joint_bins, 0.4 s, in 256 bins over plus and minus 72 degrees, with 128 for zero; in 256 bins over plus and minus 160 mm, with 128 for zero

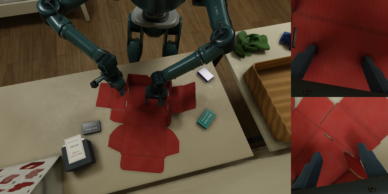R joints 95 39 -105 97 -90 73 -85, 489 -159 130, 7 5 -100, -59 -80 -8, 60. L joints 90 11 -122 82 -95 55 -104, 497 37 16, 16 0 -99, 0 -100 0, 80. Torso joints 391. Base. Camera 832 0 896, -38 -2 -92, -8 100 1

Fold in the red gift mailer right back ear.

114 111 129 80 136 124 47 140 128 128 128 128 128 128 128 186 129 128 128 128
